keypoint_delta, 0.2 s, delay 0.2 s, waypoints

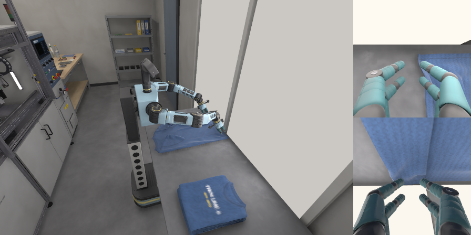R 417 925 1165, 46 88 13, -27 0 96, 29, tips 19 -23 131, 19 23 131, -19 23 131, -19 -23 131. L 315 928 1480, 44 89 12, 27 0 -96, 30, tips 19 23 131, 19 -23 131, -19 -23 131, -19 23 131. Base. Camera 1810, 0 56 83, 100 -1 0

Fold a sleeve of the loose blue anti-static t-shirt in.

R468488521469514488467514497t500500500i500500500m500500500r500500500 L474490466481508492479508500t500500500i500500500m500499500r500500500 B500500500
